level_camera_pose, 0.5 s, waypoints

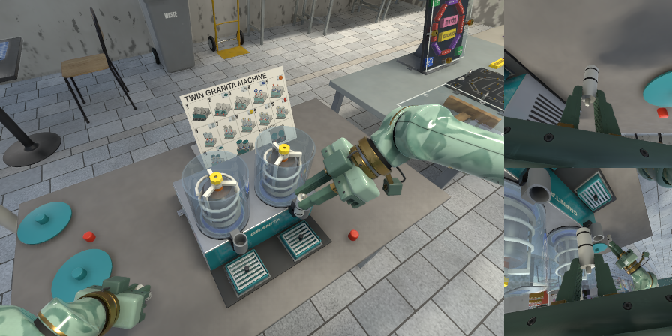R 101 380 258, -68 73 -6, 9 0 -100, 19. L -247 565 140, 5 88 47, -99 0 11, 18. Base. Head 0 49. Camera 657, 0 75 66, 100 0 0
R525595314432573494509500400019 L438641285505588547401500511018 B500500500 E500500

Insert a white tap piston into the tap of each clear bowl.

R532603327432573500501501400000 L466634292514588546404501528000
